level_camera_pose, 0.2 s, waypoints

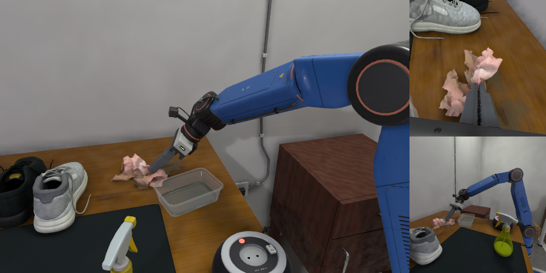R -153 535 830, -67 74 4, 7 1 100, 3. Camera 562, 1 45 89, 100 -1 0
R462634458433574504507501600003

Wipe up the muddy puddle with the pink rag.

R472634461433574504506501600005
